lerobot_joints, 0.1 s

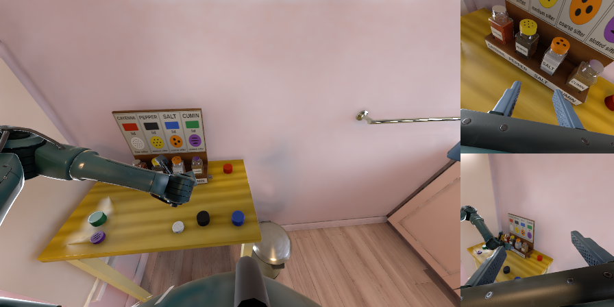R joints 29 39 48 142 -73 91 -7, 300 -256 1368, 67 74 -7, 72 -63 28, 110. L joints 91 42 -118 123 -148 95 126, 472 243 1015, 63 43 -64, 57 -82 0, 55. Torso joints 504. Base. Camera 115 8 1444, 78 8 -62, 10 -100 0
{"right_j1.pos": 28.9, "right_j2.pos": 39.0, "right_j3.pos": 48.2, "right_j4.pos": 142.4, "right_j5.pos": -73.2, "right_j6.pos": 90.9, "right_j7.pos": -7.1, "right_grip.pos": 100, "left_j1.pos": 90.7, "left_j2.pos": 41.8, "left_j3.pos": -118.1, "left_j4.pos": 122.7, "left_j5.pos": -147.7, "left_j6.pos": 94.5, "left_j7.pos": 125.9, "left_grip.pos": 50, "t1.pos": 504.0, "forward.pos": 0.0, "left.pos": 0.0, "turn_left.pos": 0.0}

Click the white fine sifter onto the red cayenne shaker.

{"right_j1.pos": 29.0, "right_j2.pos": 39.2, "right_j3.pos": 48.1, "right_j4.pos": 142.3, "right_j5.pos": -73.2, "right_j6.pos": 90.8, "right_j7.pos": -6.9, "right_grip.pos": 100, "left_j1.pos": 86.4, "left_j2.pos": 37.8, "left_j3.pos": -120.0, "left_j4.pos": 127.9, "left_j5.pos": -148.8, "left_j6.pos": 102.9, "left_j7.pos": 135.9, "left_grip.pos": 50, "t1.pos": 503.4, "forward.pos": 0.1, "left.pos": 0.0, "turn_left.pos": 0.0}
